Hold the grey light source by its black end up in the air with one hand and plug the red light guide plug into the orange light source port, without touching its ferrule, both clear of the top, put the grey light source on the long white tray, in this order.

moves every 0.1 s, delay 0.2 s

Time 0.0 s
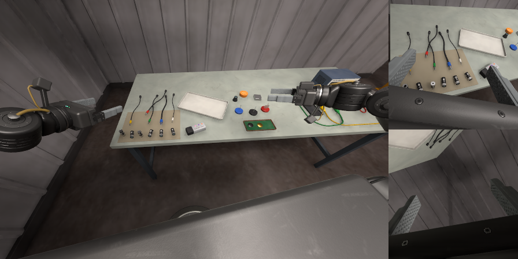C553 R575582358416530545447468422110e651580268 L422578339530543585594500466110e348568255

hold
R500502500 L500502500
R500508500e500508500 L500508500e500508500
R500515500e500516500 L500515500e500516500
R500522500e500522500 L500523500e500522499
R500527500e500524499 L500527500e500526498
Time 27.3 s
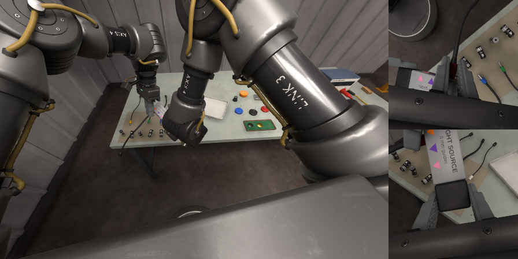C553 R473612347453555569568473568044e509510317 L451604351488596474434512574013e438518311

L502499501
L501499500
hold
hold
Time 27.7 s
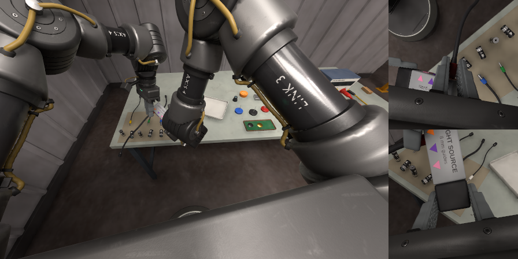C553 R473612347453555569568473568044e509510317 L450604351488596474434512574013e437517311

L502498501500501500500
hold
hold
L502499501
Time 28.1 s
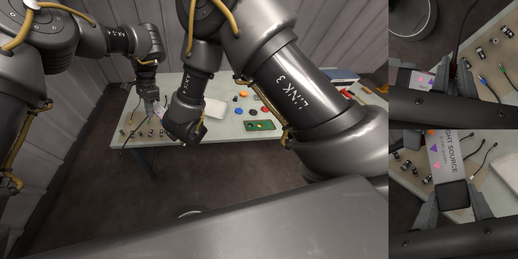C553 R472612347453555569567473569044e509510317 L450604350488596474434512574013e437517311

L502499500
L501500499501499499500
L500500497500497498500
L499501496500496498500
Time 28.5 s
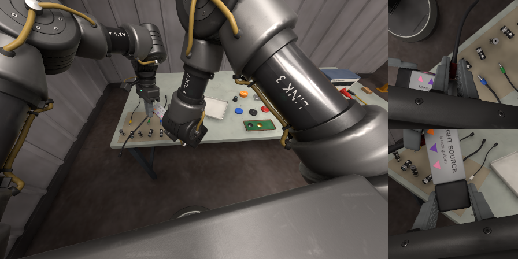C553 R472612347452555568567473569044e509510317 L450604350488596474434512574013e437517311

L498501495500497498500
L498501496500498499500
hold
L500500498500499500500
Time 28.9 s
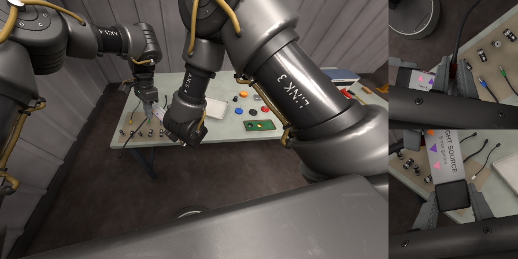C553 R472613346451556567565472570044e510510317 L450605348491596473431513571013e432517311

hold
hold
hold
hold
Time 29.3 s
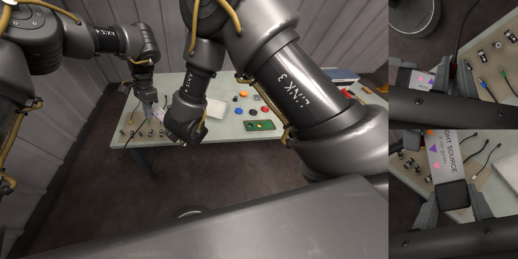C553 R472613346451556567565472571044e510510318 L449605348492596473430513570013e431517311

hold
hold
L499499500500500500517
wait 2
L500500499
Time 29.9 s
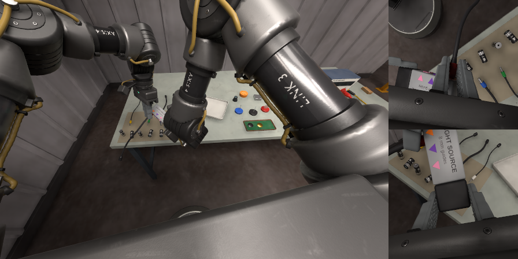C553 R472613346451556567565472571044e510510318 L449605348492596473430513570013e431517311

hold
hold
L500498500
L500489502
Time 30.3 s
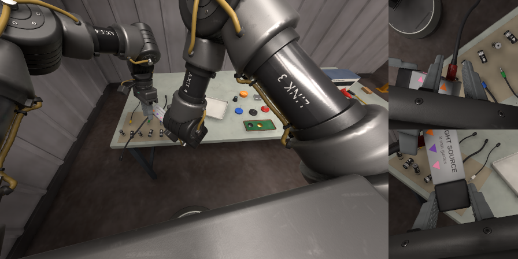C553 R472613346451556567565472570044e510510318 L449605348492596473430513570030e430517311

L499478504501500500500
L492471504505500500500
R502499501500501501500 L483470504510501499500
R510500511496506502500e508495503 L474476502514501498500
